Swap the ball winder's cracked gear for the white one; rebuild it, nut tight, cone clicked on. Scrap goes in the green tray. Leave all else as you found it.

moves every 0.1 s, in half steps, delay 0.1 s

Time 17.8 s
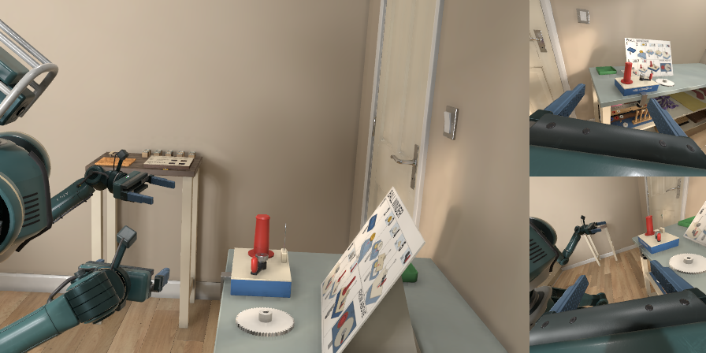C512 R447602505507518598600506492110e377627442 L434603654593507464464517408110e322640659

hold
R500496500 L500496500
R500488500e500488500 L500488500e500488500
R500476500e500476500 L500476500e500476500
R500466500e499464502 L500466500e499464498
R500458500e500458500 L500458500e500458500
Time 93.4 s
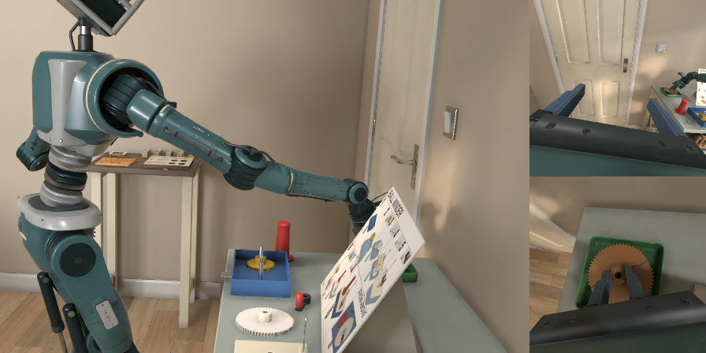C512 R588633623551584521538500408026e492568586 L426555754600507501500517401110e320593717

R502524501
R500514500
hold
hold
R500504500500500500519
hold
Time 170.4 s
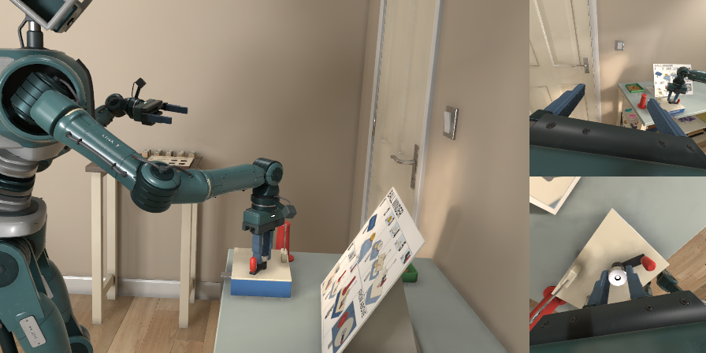C512 R505626590499600499436499423029e449571541 L436555715596507472471517406110e323592711

R500500500500566500500
R500500500500546500500
R500500500500536500500
hold
R500500500500508500500
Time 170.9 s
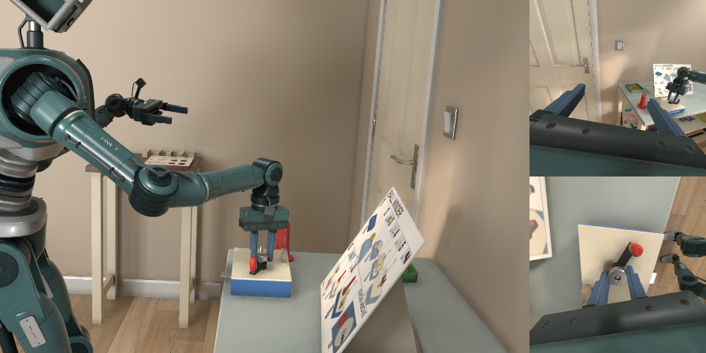C512 R505626590499600500405499470029e448573542 L436555715596507472471517406110e323592711

hold
hold
R500500500500502500514
hold
hold
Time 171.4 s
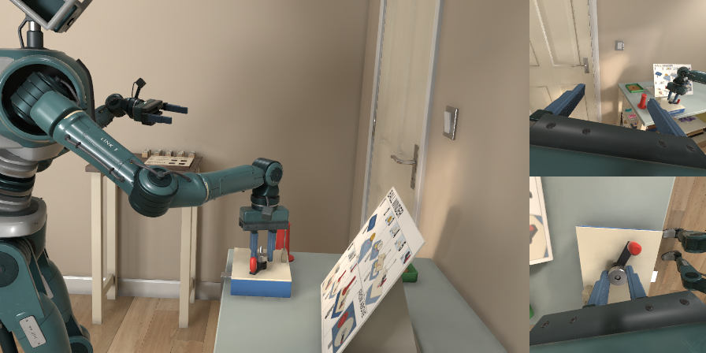C512 R505626590499600500404499470029e448573542 L436555715596507472471517406110e323592711

hold
hold
hold
R500484500
R500466500498500499517
R499454504498496499500
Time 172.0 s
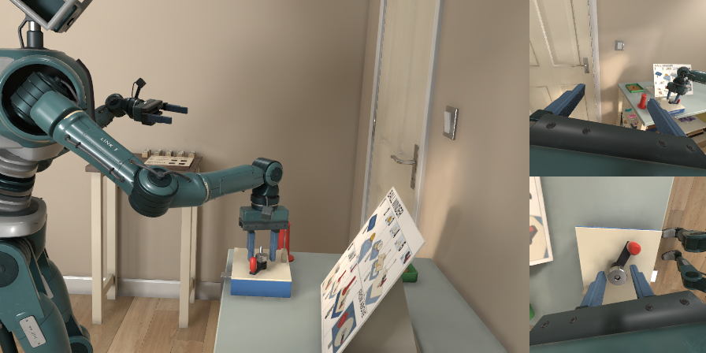C512 R505624590500600500404499471043e448572541 L436555715596507472471517406110e323592711

R493454508499490498500
R486466519498480493500
R479482527497470491500
R478490531497466491500
R478492531497464489500
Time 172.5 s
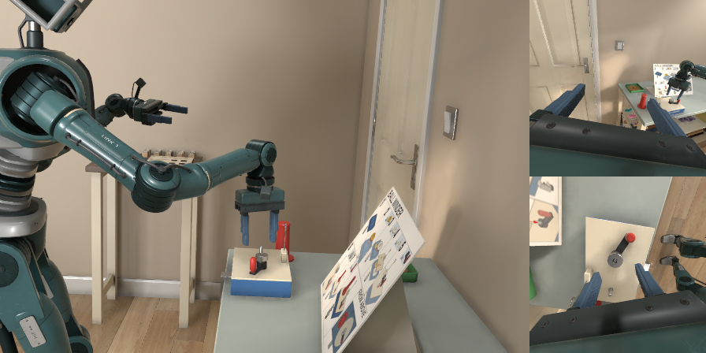C512 R502616594504600498409503458060e449570541 L436555715596507472471517406110e323592711

R478492533497464489500
R478492533497464489500
R480490534497466489500
R480490534497466489500
R483492535497464489500
